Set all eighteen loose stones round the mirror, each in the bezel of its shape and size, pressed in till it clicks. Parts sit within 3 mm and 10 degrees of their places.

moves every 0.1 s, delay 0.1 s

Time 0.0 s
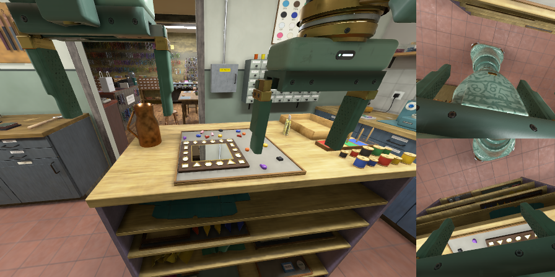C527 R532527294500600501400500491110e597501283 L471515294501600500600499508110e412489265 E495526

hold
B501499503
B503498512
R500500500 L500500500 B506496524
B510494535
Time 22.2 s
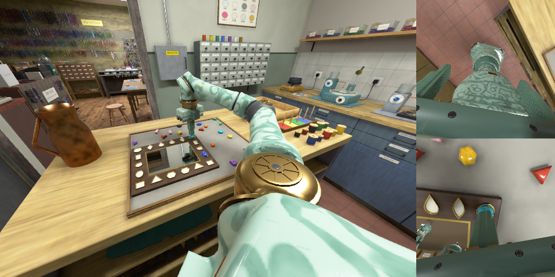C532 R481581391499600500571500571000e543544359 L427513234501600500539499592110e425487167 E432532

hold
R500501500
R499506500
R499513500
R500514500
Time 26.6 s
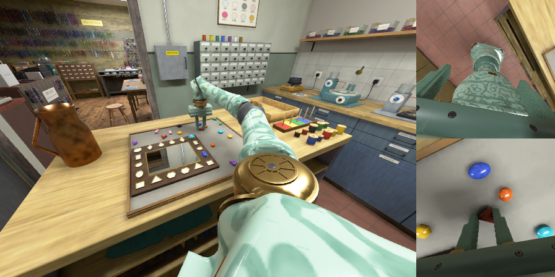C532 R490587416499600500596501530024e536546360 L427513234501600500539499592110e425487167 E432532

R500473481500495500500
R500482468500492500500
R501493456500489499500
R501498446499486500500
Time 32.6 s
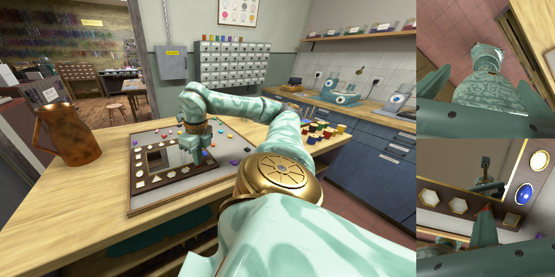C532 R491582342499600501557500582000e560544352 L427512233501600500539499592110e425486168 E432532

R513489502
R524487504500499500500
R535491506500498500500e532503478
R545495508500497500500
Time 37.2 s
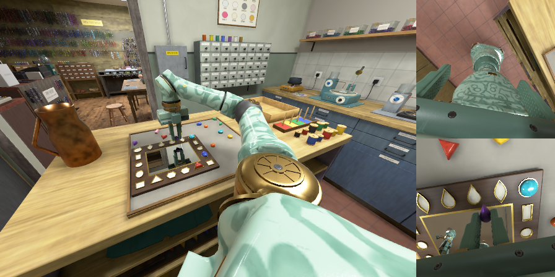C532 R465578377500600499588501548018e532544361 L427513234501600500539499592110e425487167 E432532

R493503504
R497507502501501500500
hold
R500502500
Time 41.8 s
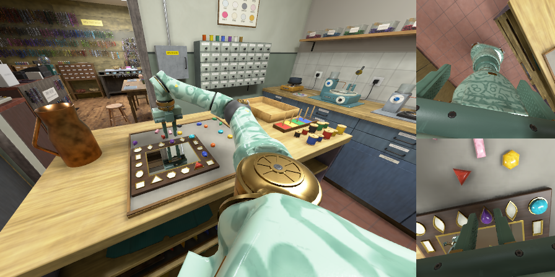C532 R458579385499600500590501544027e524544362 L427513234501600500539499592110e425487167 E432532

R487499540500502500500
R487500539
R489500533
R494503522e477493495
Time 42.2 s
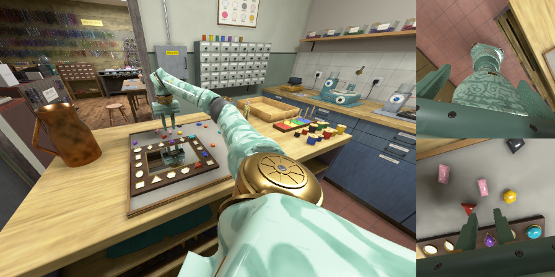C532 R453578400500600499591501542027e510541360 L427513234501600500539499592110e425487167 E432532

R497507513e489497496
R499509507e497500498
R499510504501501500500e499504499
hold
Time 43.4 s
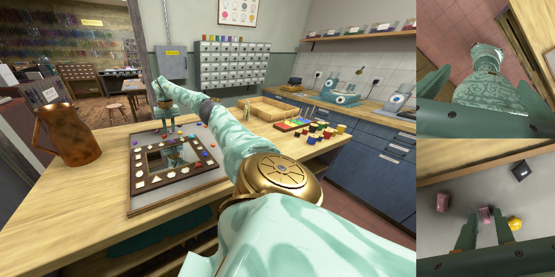C532 R451587408500600500591500541027e503542359 L427512233501600500539499592110e425487167 E432532

hold
R500500500
R500500500
R500500500500500500473
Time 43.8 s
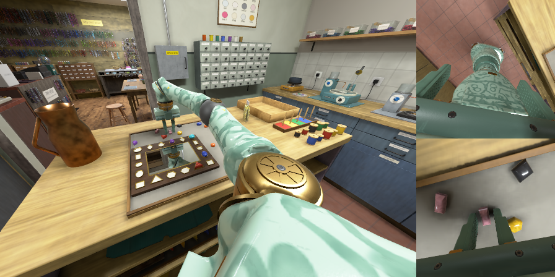C532 R451588408499600500591500541027e504543359 L427512233501600500539499592110e425487167 E432532

hold
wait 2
R500499499
R501497499
R502492499
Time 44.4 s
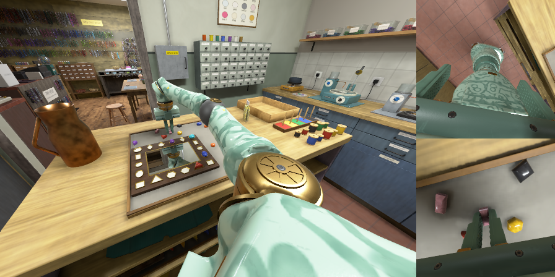C532 R451587408500600500591500541013e504543359 L427512233501600500539499592110e425487167 E432532

R505481496
R509472492
R518477485
R528488479
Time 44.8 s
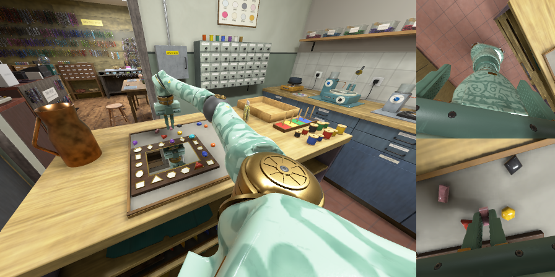C532 R454579405499600501591500541013e507540360 L427512233501600500539499592110e425487167 E432532

R536496472
R541499467499499500500
R544500465
R544500465499499500500
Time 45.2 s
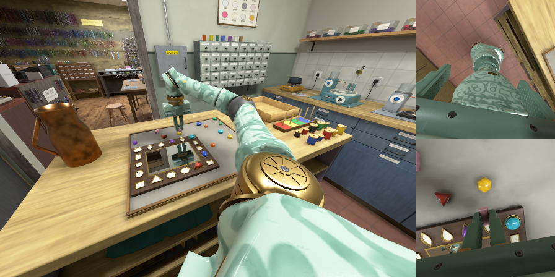C532 R471578392499600501591500542013e534542361 L427512233501600500539499592110e425487167 E432532

R539499468
R533499474
R522500482
R513501489
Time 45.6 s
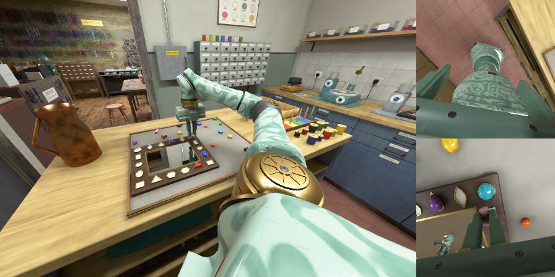C532 R484578382499600501591501542013e547544358 L427512234501600500539499592110e425487167 E432532

R506504494
R503507497
R502506499
hold
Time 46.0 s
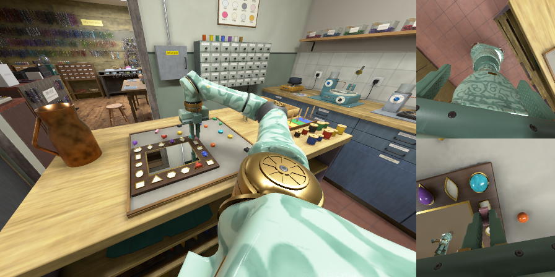C532 R486580379499600500591501542013e552544356 L427512234501600500539499592110e425487167 E432532

hold
hold
R500505500
R500511500
R500510500
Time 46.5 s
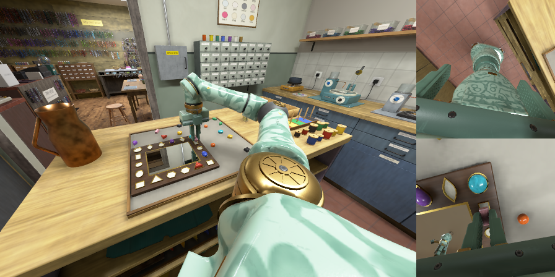C532 R486582380499600500591500542013e552544356 L427512233501600500539499592110e425487167 E432532

R500506500
hold
hold
hold
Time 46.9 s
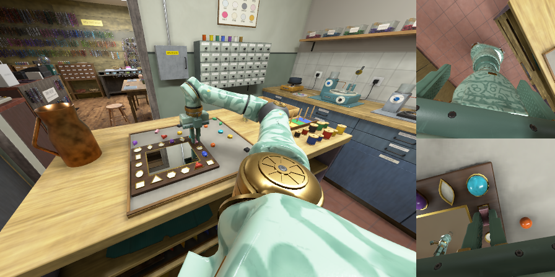C532 R486584380499600500591501542013e553545356 L427512233501600500539499592110e425487167 E432532

R500500500500500500510
hold
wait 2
R500498500
R500497500
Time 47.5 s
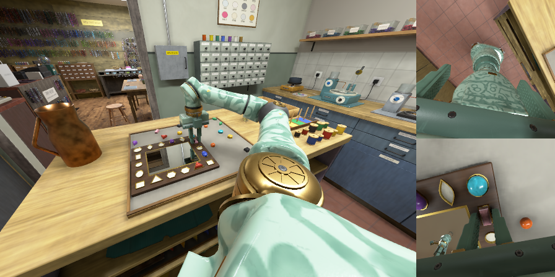C532 R486584380499600500591501542023e553545356 L427512233501600500539499592110e425487167 E432532

R500495500
R501491499
R501491499
hold
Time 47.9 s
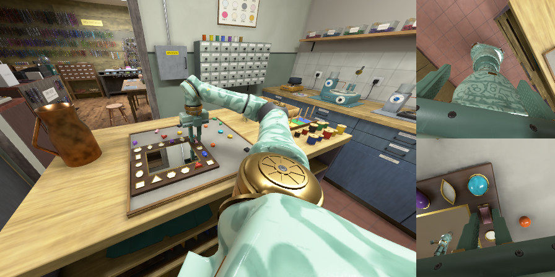C532 R486582380499600500591501542023e552544356 L427512233501600500539499592110e425487167 E432532

R500498500
hold
hold
R500500499500500500478
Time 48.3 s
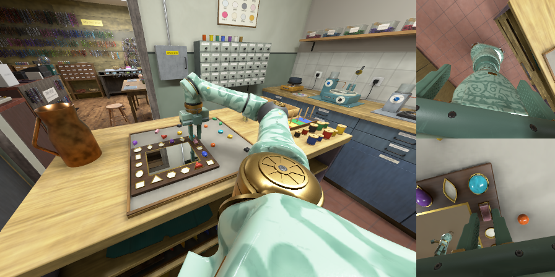C532 R486581380499600500591501542023e552544356 L427512233501600500539499592110e425487167 E432532

hold
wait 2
R501500500
R501501500
R500506500
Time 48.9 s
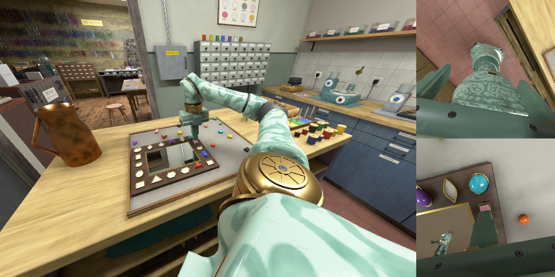C532 R486581380499600500591501542000e552544356 L427512233501600500539499592110e425487167 E432532

R500513500
R500514500
R501514500
R501511500
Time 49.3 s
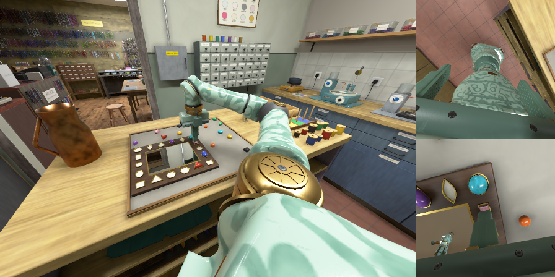C532 R486582381498600501591501542000e552544357 L427513234501600501539499592110e425487168 E432532

R501505500
R500502500
hold
hold
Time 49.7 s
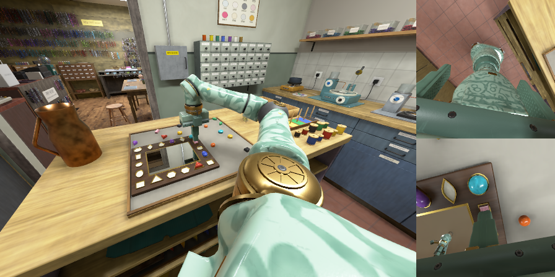C532 R486582380499600501591500542000e552544356 L427513234501600500539499592110e425487167 E432532

hold
hold
R502495505500500500533
R503489512
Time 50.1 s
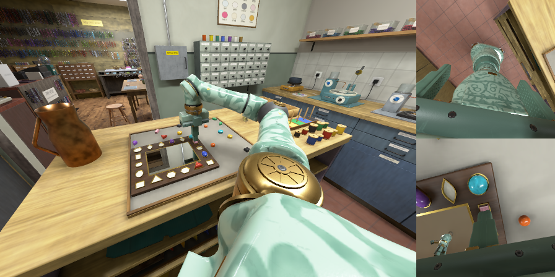C532 R486582380499600500591500542000e552544356 L427512234501600500539499592110e425487168 E432532

R506488524
R508492535
R511496545500501500500
R512499552
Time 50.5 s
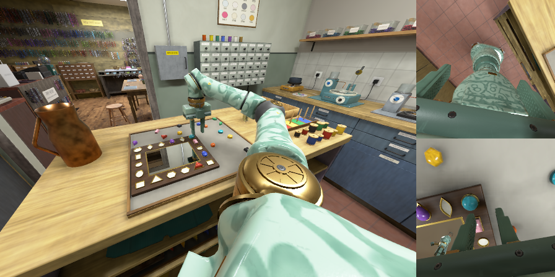C532 R489578391499600500591501542033e550544357 L427512233501600500539499592110e425487167 E432532

R513499555501501500500
R513499555501501500500
R512499549501501500500
R509500541
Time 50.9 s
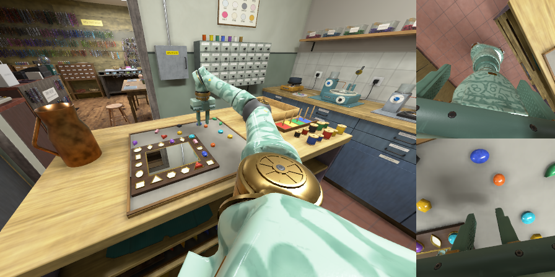C532 R494578414499600499591501541033e540543360 L427512233501600500539499592110e425487167 E432532

R507504528
R504508516
R503510508
R501509504
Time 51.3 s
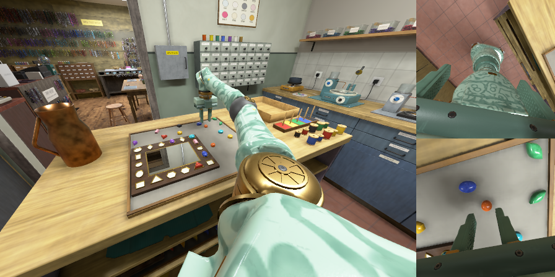C532 R497580424499600500591501541033e529542361 L427512233501600500539499592110e425487167 E432532

R501505502
R500502501
hold
R500499499500501500500
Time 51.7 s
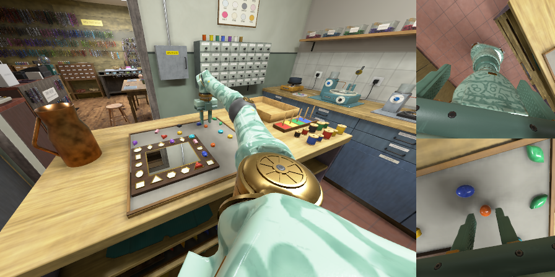C532 R497583425499600500591501541033e528543361 L427512233501600500539499592110e425487167 E432532

hold
hold
R500507500
R500513500
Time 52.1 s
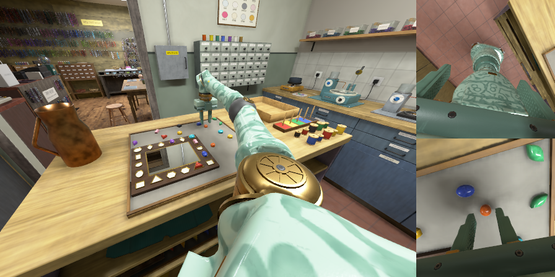C532 R497583425499600500592501540033e528543361 L427512233501600500539499592110e425487167 E432532

R501513500
R501509500
R500504500
hold
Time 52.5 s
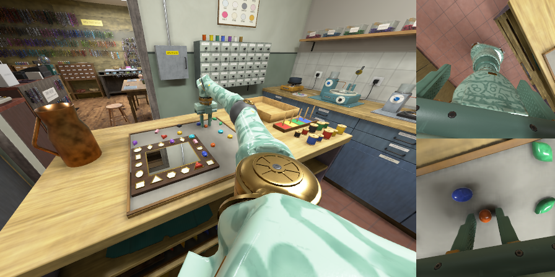C532 R497588425499600500592501540033e529545361 L427512233501600500539499592110e425487167 E432532

hold
R500500499500500500467
hold
hold
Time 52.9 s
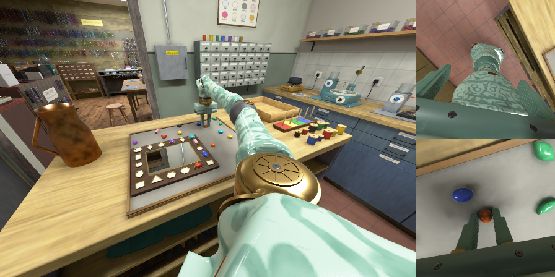C532 R497588425499600500592501540019e529545361 L427512233501600500539499592110e425487167 E432532

hold
R501498500
R501496500
R500488496
R499475492
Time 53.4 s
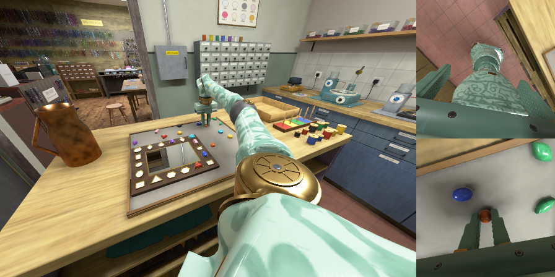C532 R497587425499600500592501540019e529545361 L427512233501600500539499592110e425487167 E432532

R498472483500499500500
R497482471
R497493459
R496498450
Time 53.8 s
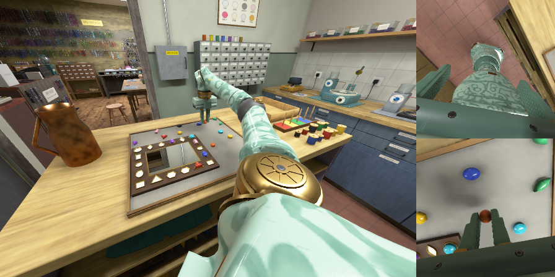C532 R496578414499600501591500541019e540543360 L427512233501600500539499592110e425487167 E432532

R496500445499499500500
R495500443
R495500443e525502491
R495500444499499500500e519505492 Le501500500
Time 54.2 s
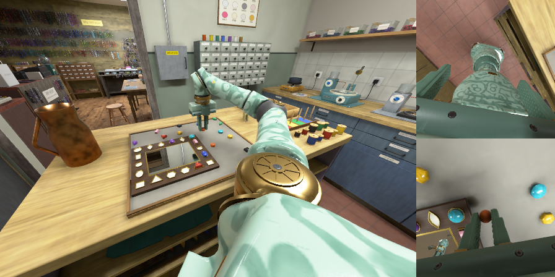C532 R494578394500600502591500541019e551543356 L427512233501600500539499592110e425486167 E432532

R495500448
R496499453
R498500464
R498500477
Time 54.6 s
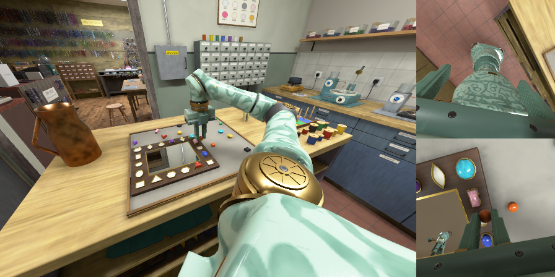C532 R492577373500600502591500542019e558544353 L427512233501600500539499592110e425486167 E432532

R498503488
R499507493
R500507496
hold
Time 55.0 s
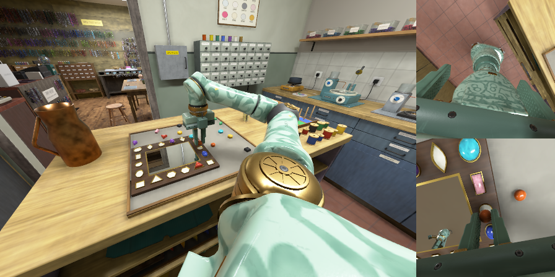C532 R491579368500600501591500542019e559545353 L427512233501600500539499592110e426486167 E432532

R500501500499499501500
R500500500
R501500500500500500500
R500502500
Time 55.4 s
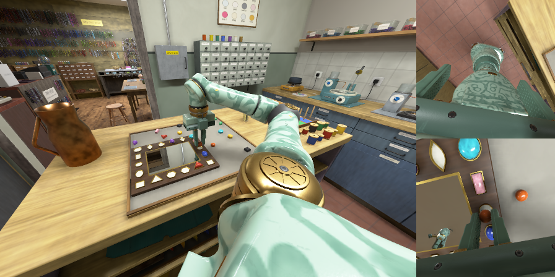C532 R491580368499600500590501543019e559545353 L427512233501600500539499592110e425486167 E432532

R500507500
R500510500
R501508500
R500504500
